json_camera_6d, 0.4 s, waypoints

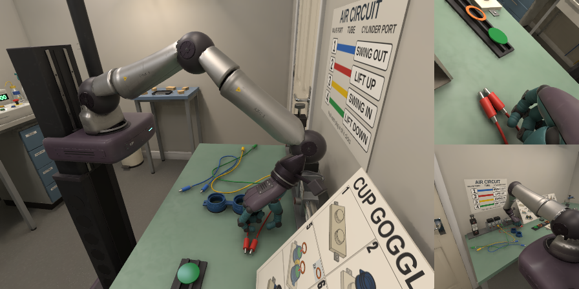R 108 214 567, 8 92 38, -99 11 -7, 14, tips 17 27 107, 17 68 108, 7 43 74, -10 40 66, -21 39 60. Base. Camera 454, -7 -90 -43
{"arm": {"position": [0.108, 0.214, 0.567], "rotation": [0.110, 0.369, -0.923, -0.991, 0.114, -0.072], "gripper": 0.014, "thumb": [0.017, 0.027, 0.107], "index": [0.017, 0.068, 0.108], "middle": [0.007, 0.043, 0.074], "ring": [-0.010, 0.040, 0.066], "little": [-0.021, 0.039, 0.060]}, "base": [0.000, 0.000, 0.000]}

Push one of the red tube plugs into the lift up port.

{"arm": {"position": [0.117, 0.225, 0.579], "rotation": [0.135, 0.366, -0.921, -0.988, 0.124, -0.095], "gripper": 0.014, "thumb": [0.017, 0.026, 0.107], "index": [0.017, 0.068, 0.108], "middle": [0.007, 0.044, 0.075], "ring": [-0.010, 0.040, 0.066], "little": [-0.021, 0.039, 0.059]}, "base": [0.000, 0.000, 0.000]}
